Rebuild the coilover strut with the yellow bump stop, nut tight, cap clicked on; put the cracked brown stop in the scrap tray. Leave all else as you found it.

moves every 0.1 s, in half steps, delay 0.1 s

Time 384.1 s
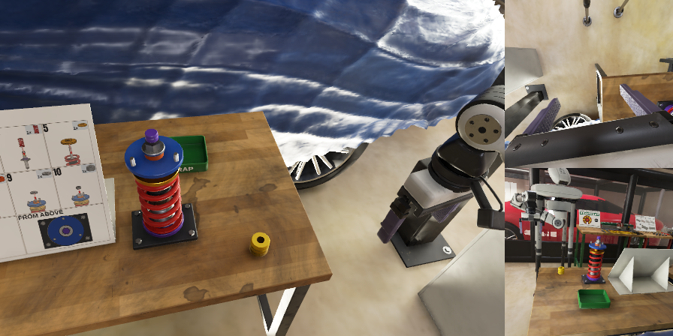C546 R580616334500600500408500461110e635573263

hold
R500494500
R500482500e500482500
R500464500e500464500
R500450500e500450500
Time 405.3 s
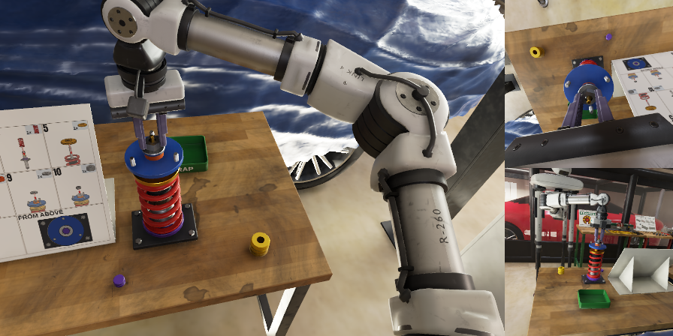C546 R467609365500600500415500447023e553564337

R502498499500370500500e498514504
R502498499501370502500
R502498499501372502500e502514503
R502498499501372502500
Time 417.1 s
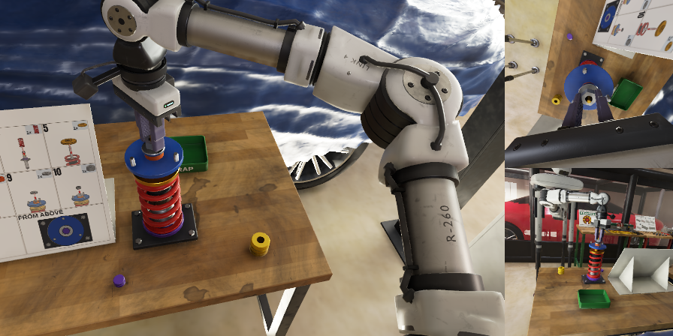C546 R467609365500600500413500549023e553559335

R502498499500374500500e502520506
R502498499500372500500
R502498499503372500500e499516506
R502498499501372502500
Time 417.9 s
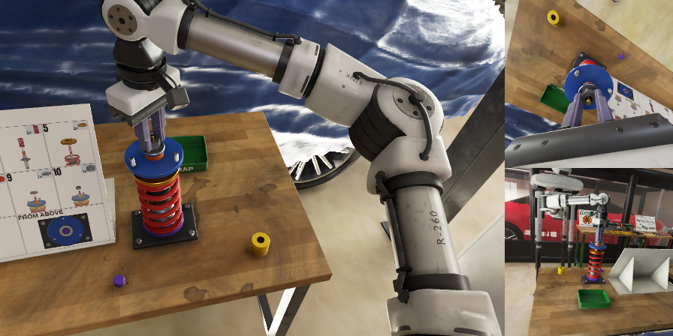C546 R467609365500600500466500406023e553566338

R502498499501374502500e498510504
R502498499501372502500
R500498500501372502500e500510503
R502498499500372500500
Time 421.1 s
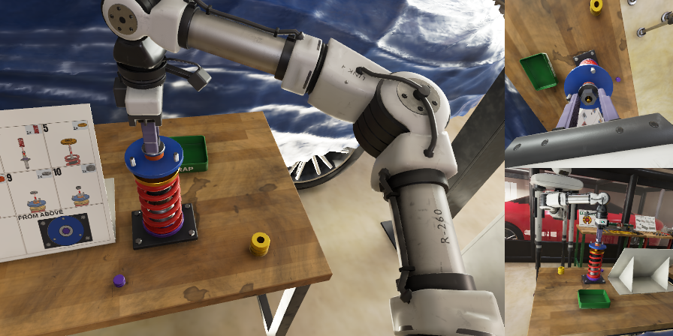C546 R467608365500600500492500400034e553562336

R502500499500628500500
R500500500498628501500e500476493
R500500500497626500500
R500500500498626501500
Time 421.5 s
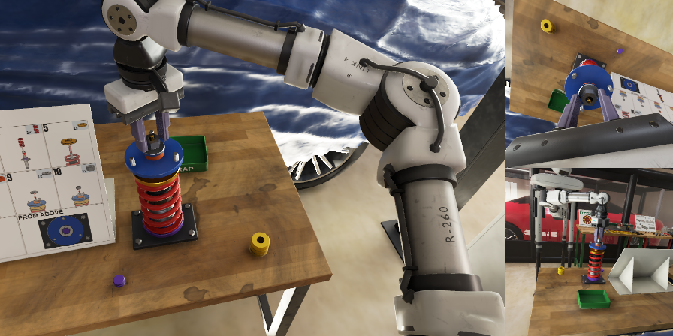C546 R467608365500600500418500442034e553558335

R500500500500626500500e500498500
R500500500500626500500
R499500498499626498500
R500500500500628500500e500502500
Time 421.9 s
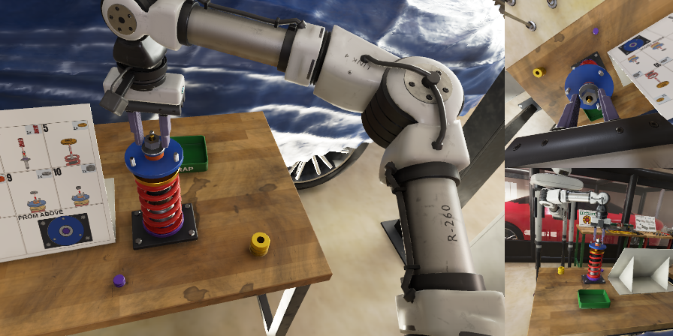C546 R467608365500600500403500525034e553557335

R500500500500628500500
R500500500498618501479
R500500500498578501500
R500500500500534500500
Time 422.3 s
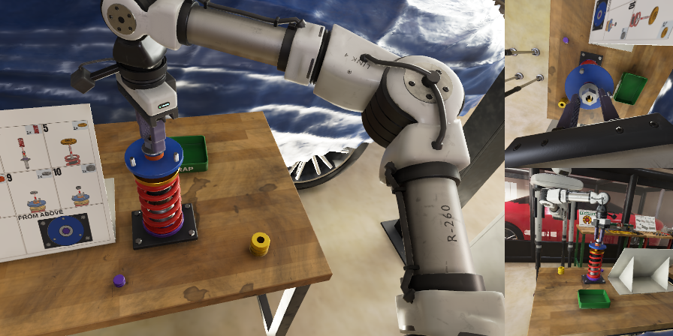C546 R467608365500600500447500585034e553556335

hold
hold
hold
R502500499500490500500e499494498
R502500499500450500500e503502500
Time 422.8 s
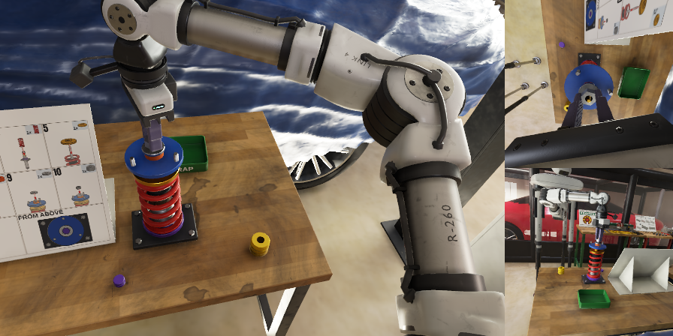C546 R467608365500600500450500586023e553556334

R502498499502406499500
R502498499500380500500e499522508
R502498499500374500500
R502498499502372499500e498520507
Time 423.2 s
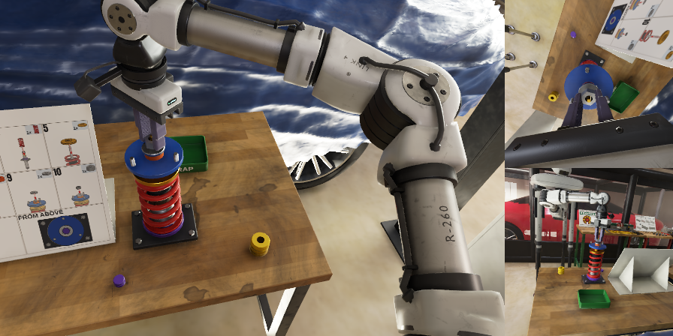C546 R467608365500600500409500541023e553559336

R502498499500372500500
R502498499501372502500e504516505
R502498499501374502500
R502498499501374502500e501516504
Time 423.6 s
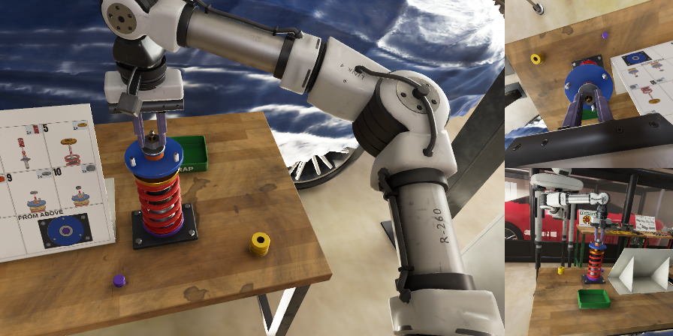C546 R467608365500600500410500457023e553563337

R502498499500372500500
R502498499501372502500e501516504
R502496499501372502500
R502496499501372502500e500508503
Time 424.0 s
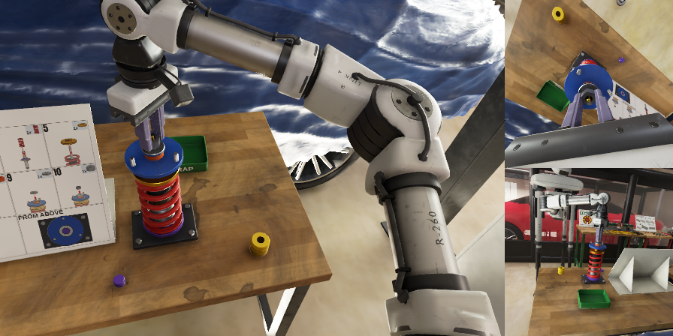C546 R467608365500600500475500403023e553567338

R502496499501372502500
R502496499501374502500e500510503
R502496499501374502500
R502496499501372502500e500510503
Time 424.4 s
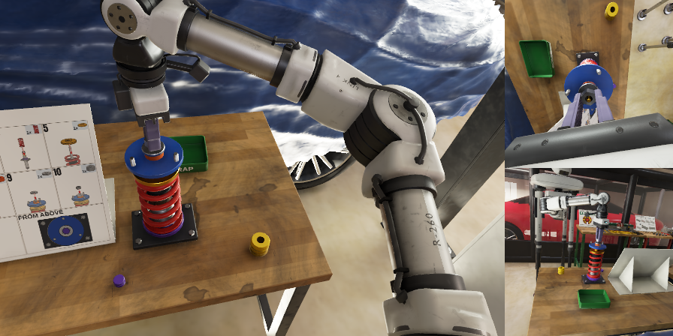C546 R467608365500600500557499418023e552570338

R502496499501372502500e498500501
R502496499501374502500e505482496
R502496499501374502500
R502496499501374502500e503500500
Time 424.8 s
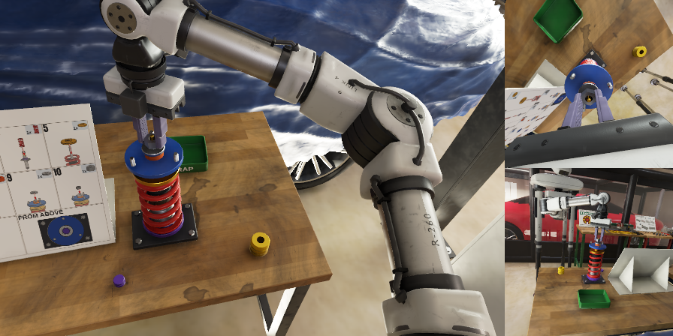C546 R467608365501600500600499490023e552569338

R500496500501380502500
R500494500501420502500
R500492500
hold
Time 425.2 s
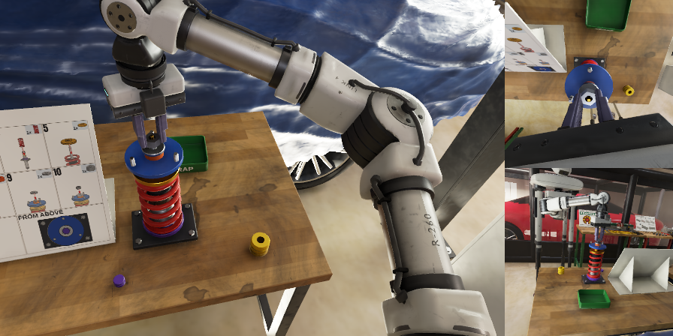C546 R467607365500600500584500555023e552570339

R500498500500500500500
hold
hold
R500486500
R502470499e496478495
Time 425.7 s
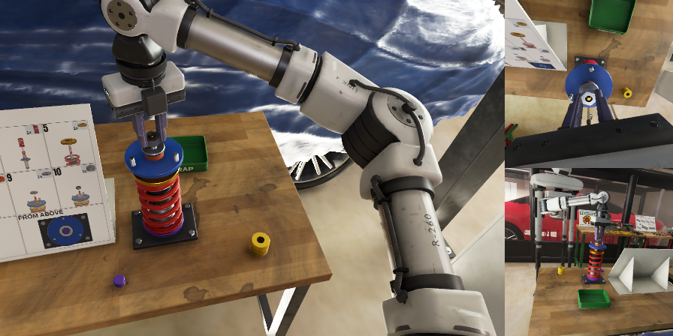C546 R467607365500600500583500555023e552570338

R507452500e500468493
R517446500500504500500e509454488
R537456500500522500500e534450485
R559476499500542500500e556462485
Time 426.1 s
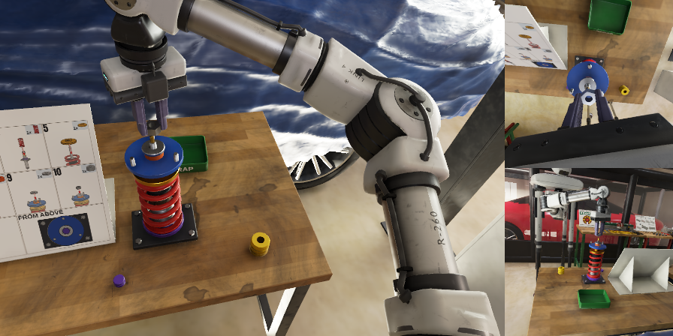C546 R469598365500600500585500553023e554562336

R580502497500558500500e579486489
R590522497498564501500e590500487
R590546497497568500500e592512486
R580564497497568500500e584520485
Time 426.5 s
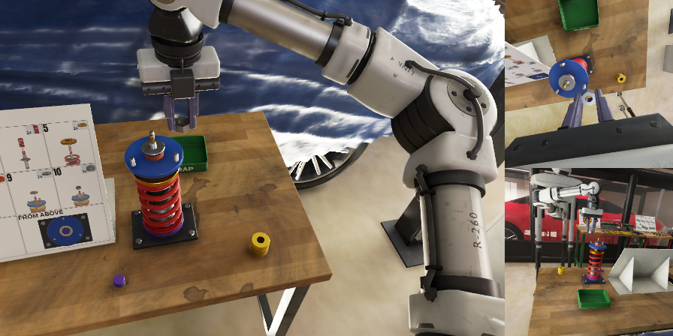C546 R485599365500600500599500516023e572561334

R568580497499566498500e572526486
R558592497499564498500e560530487
R546596498500566500500e550534490
R537600500500568500500
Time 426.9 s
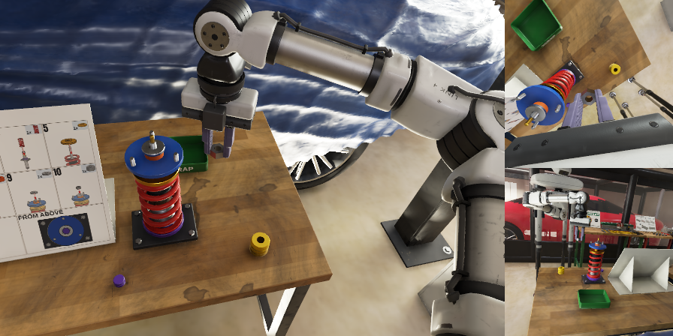C546 R499615364500600500596500471023e584566331

R527602500500566500500e533554498
R523608498498564501500e523558500
R519610498498562501500e516556501
R514610499500558500500e514548499
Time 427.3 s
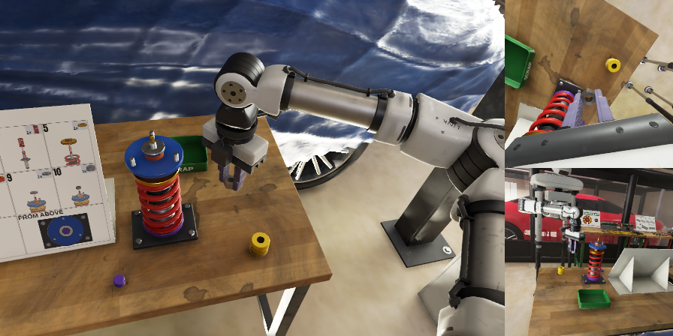C546 R504637364500600500573500432023e590577331

R510610500500554500500e508554501
R507608500500552500500
R504602499500546500500e498550504
R503588500500538500500
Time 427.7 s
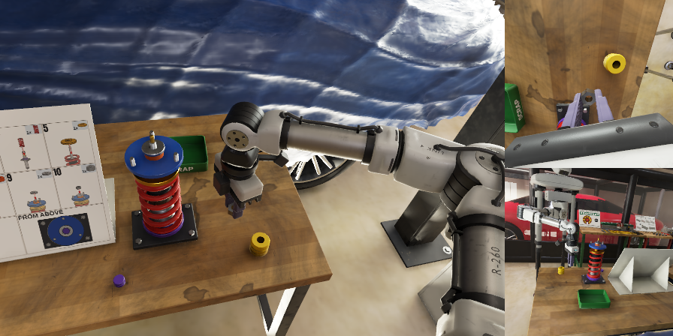C546 R506659364500600500543500410023e590588331

R501564502500526500500
R500544500500516500500
R499530498
R500522500
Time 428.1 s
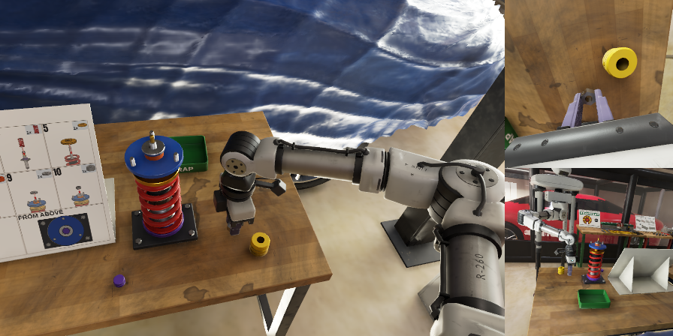C546 R507671364500600500527500404023e589594332

R500514500
hold
hold
R500498500
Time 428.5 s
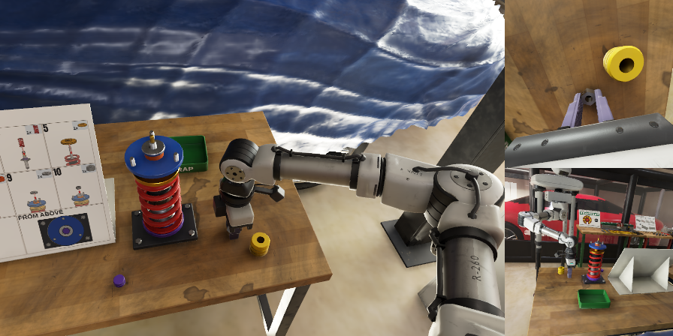C546 R507674364500600500527500404023e589595332

hold
R500498500500500500525
R500500500
hold
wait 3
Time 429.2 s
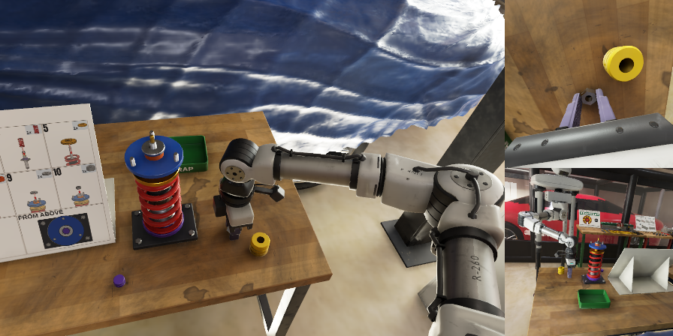C546 R507674364500600500527500404041e589595332

hold
hold
R500488500
R500466500e504476499
R502438499500508500500e510462497
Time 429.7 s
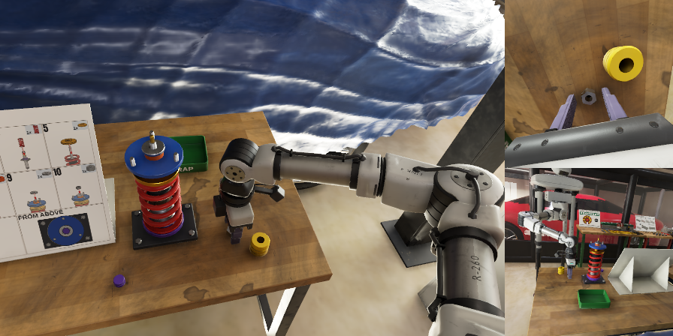C546 R507672364500600500527500404048e590593332

R504418495500518500500e512456496
R504400489500534500511e514450492
R506382488500552500500e517438490
R508376484499566498521e512432489
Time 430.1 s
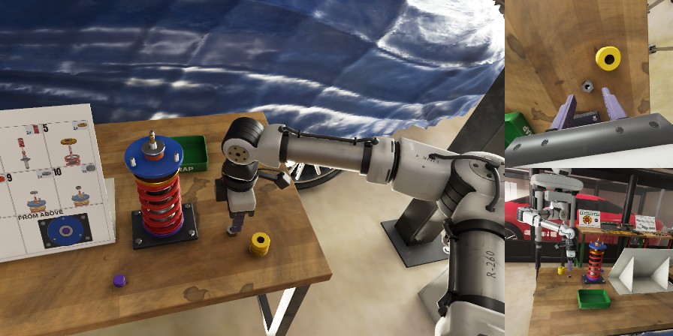C546 R507655363500600501511501401048e592583330

R506370485497574500500e508424487
R502374483497574500527
R499378486500574500500
R494390489499574498510e490432487
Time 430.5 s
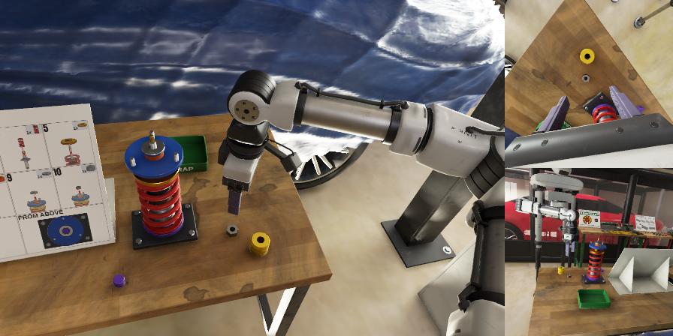C546 R508629360500600500462500407081e594569327

R491400492499576498500e483430488
R485410494497576500511e480434487
R481418494500574500500e478448491
R475424496500572500508e470458497
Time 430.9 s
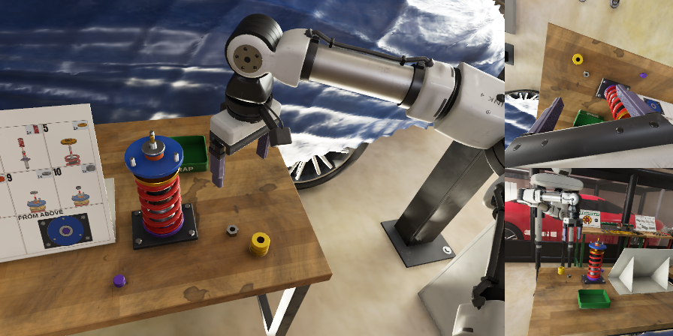C546 R506609358500600500421500439102e590556325

R464426499500570500500e463476508
R449434505500570500500e446486518
R430450510500572500500e430480520
R410476517500574500500e412490526
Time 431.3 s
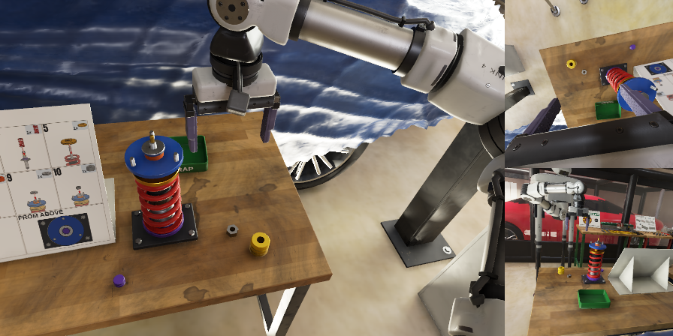C546 R498595358500600500401500483110e580551327

R395506523500574500500e400508533
R395534526500572500500e400522533
R405550526500568500500e410518523
R423558520501552502500
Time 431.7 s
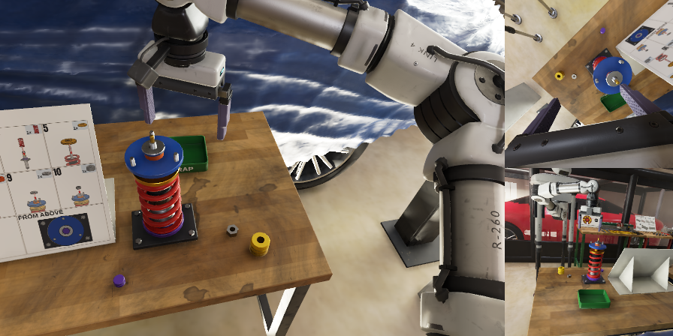C546 R478597362501600500406501533110e560553333

R444564515501530502500
R466566511
R485564506
R497554502
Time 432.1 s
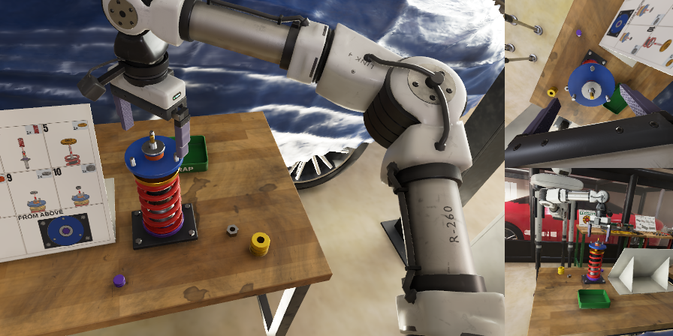C546 R468609365501600500414501551110e553559336

R500540500e506516505
R500526500500500500476e506504501
R500512500
hold
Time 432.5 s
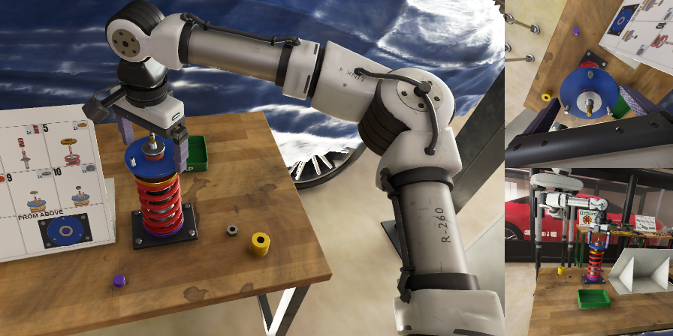C546 R467617365501600500414500551110e554561336

hold
hold
hold
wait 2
R500484500
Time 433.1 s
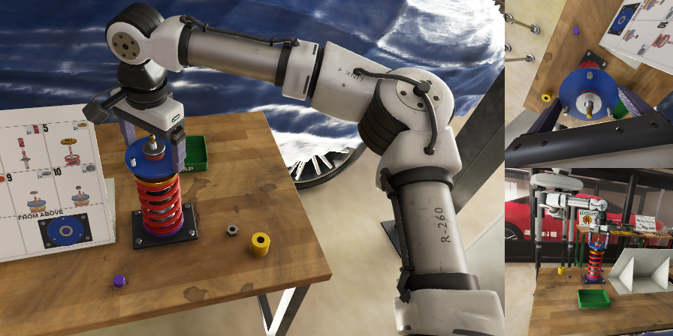C546 R467617365501600500414501551100e554561336

R500470500
R500452500
R502444499
R500440500
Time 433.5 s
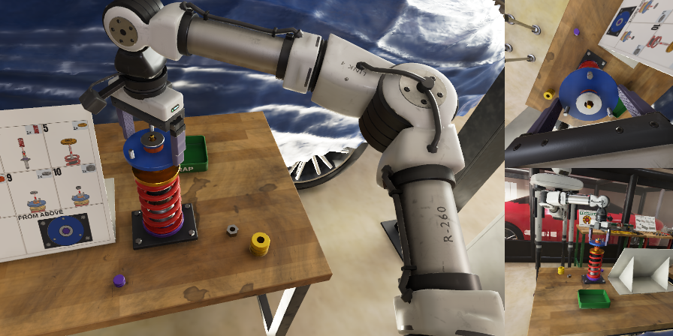C546 R467609365500600500414500551100e553558335

R501440502e494472489
R506444508e496470488
R515448516500502500500
R533464538500504500500
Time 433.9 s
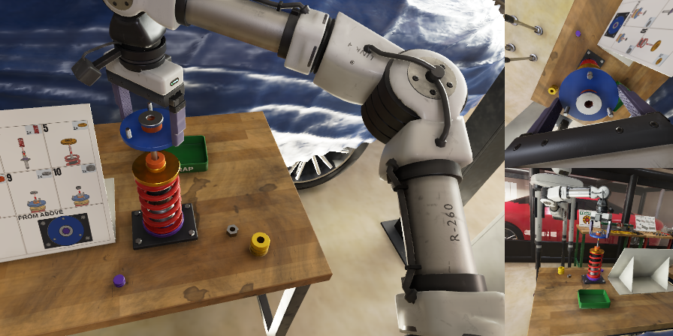C546 R469598366500600500414500551100e552553333

R551480559500506500500
R566498578500508500500
R572510586500508500500e527512502
R575522587500508500500e525516504
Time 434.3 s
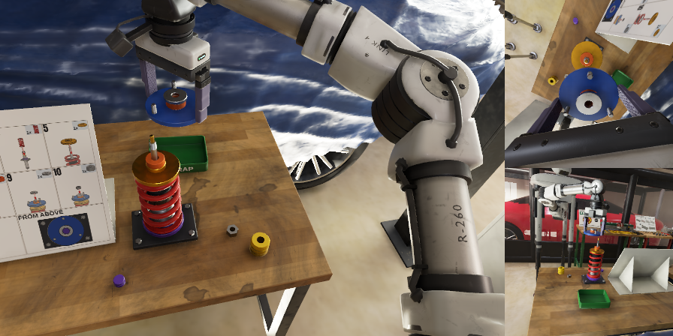C546 R480597380500600499416501555100e557555334

R573530585503508500500e522520506
R571540582502510499500e516528508
R567550580502510499500e512532509
R562562573500510500500e507536510
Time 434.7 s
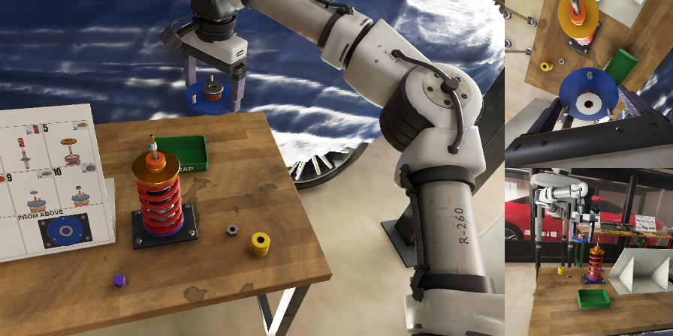C546 R494605397500600500420501560100e560560336

R557574567501510502500e508542511
R550584560500510500500e504550509
R544592552502512499500e501552512
R535600544500512500500e499550508
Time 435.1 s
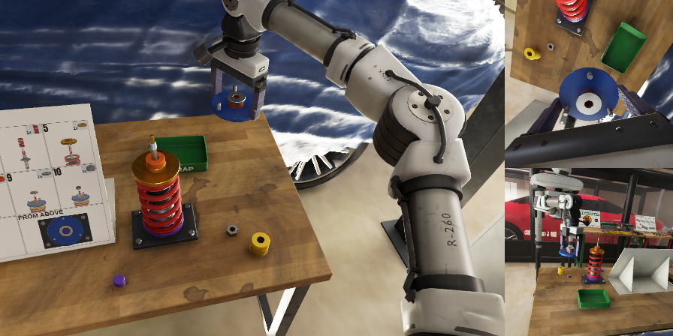C546 R505621409500600499425501566100e560570338

R529604536501512502500
R524606529501512502500
R520610523502512499500
R513612518500510500500
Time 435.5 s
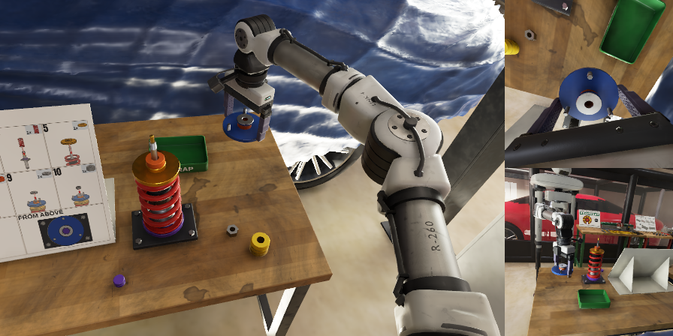C546 R510643416500600500430500572100e560581340

R508612511500510500500e488556504
R506606508500508500500e486552498
R505596506502508499500e484550499
R501572502e487540500
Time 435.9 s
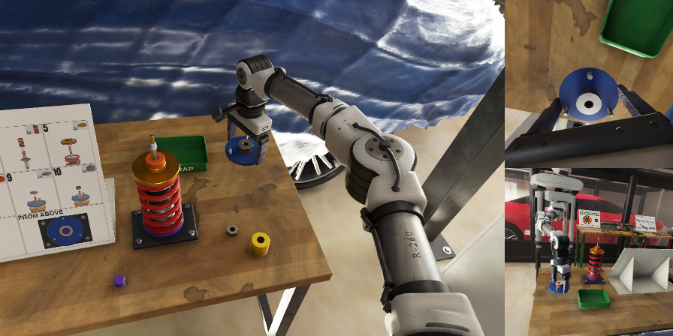C546 R512664418500600500435500576100e557592340

R500552500500504500500e492530496
R500528500e494514499
R500524500e493514498
R500512500e497506500
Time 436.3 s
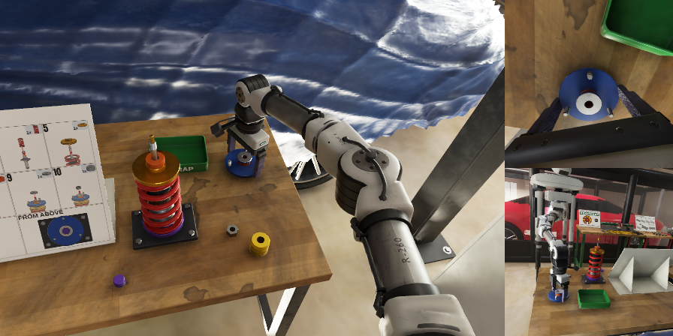C546 R512673418500600500436500577100e555597340

hold
hold
hold
R500500500501500502510
